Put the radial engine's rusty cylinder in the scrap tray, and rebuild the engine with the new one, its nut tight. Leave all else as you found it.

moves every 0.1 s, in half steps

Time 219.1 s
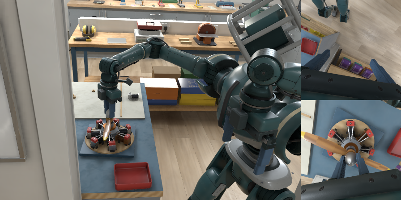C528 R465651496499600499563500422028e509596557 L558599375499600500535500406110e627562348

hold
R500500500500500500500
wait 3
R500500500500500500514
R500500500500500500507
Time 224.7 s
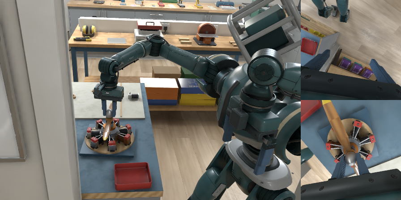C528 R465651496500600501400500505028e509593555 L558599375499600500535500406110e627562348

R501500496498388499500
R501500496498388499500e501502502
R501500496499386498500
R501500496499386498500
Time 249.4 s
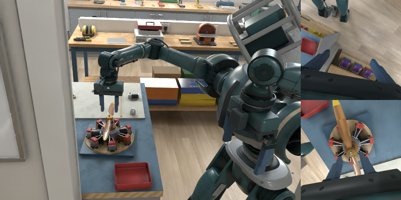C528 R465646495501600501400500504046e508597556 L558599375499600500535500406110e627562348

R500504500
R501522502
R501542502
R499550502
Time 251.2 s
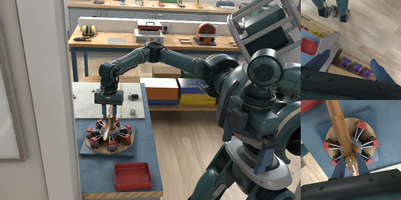C528 R465655496500600501400500504029e508601556 L558599375499600500535500406110e627562348

R500450500
R499446504
R496444528
R494448556500498500500
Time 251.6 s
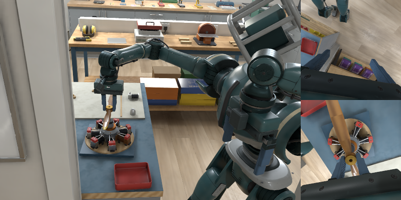C528 R465644498500600501400499504029e509597557 L558599375499600500535501406110e627562348

R492472586499496498500
R491500605500496500500
R489520612500496500500
R489528612500496500500
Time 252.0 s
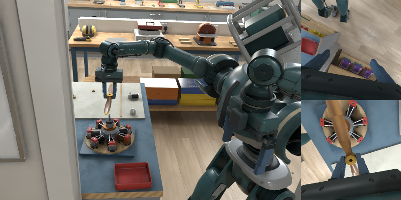C528 R463642519500600500400500501029e517599569 L558599375499600500535501406110e627562348

R489530612502494499500e542512542
R489528612502494499500
R489528610501496502500
R491530611500496500500
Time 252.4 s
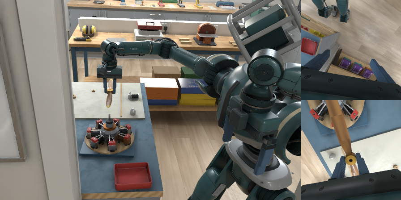C528 R460649543500600500400500497029e526603577 L558599375499600500535501406110e627562348

R491530611500494500500
R489530610
R489538605502496501500
R490548601502494501500
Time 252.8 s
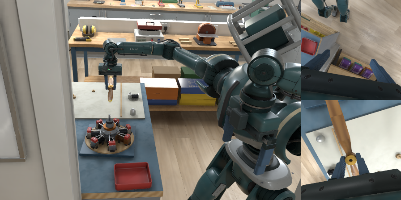C528 R458656567500600500400500494029e531606581 L558599375499600500535501406110e627562348

R493568583
R495584562500498500500
R497582532500498500500
R498570509
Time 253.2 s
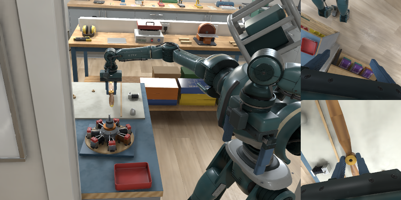C528 R456672581500600500400500491029e530609581 L558599375499600500535500406110e627562348

R499552498
R499536498
R500522500e498498499
R500514500e498496499
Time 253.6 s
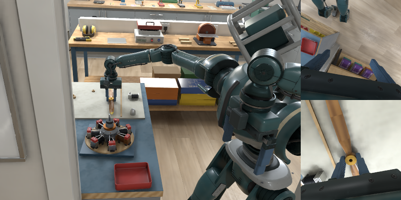C528 R456681581500600501400500491029e529610580 L558599375499600500535500406110e627562348

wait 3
R500502500
hold
hold
R500502500500500500514
R500500500500500500510
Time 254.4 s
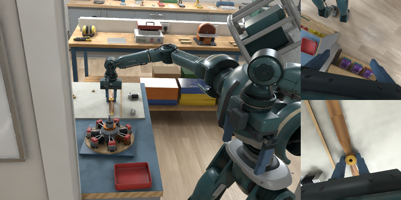C528 R456682581500600501400500491029e529610579 L558599375499600500535500406110e627562348

hold
hold
hold
hold
hold
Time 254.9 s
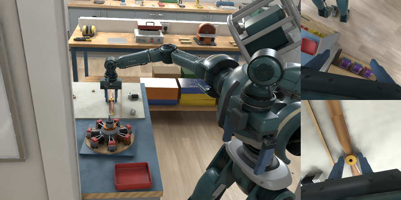C528 R456682581500600501400500491039e529610580 L558599375499600500535500406110e627562348

R500488500
R500476500
R500466500
R501460496500500500511
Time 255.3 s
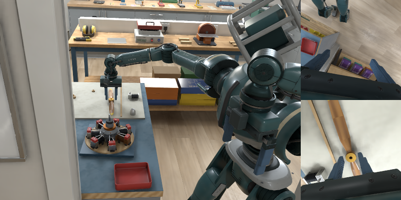C528 R456678581500600500400500491039e530609580 L558599375499600500535500406110e627562348

R502446472500494500500
R504434443500490500500
R508436414500486500500
R511448397500482500500
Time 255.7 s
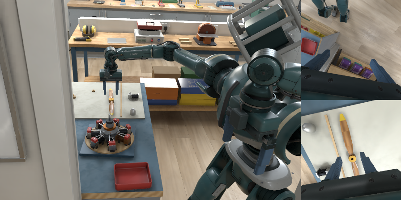C528 R457665570499600501401499484050e531607581 L558599375499600500535500406110e627562348

R511458388499480498500
R510462385499480498500
R509462383499478498500e470484477
R512464384499478498500e464478471
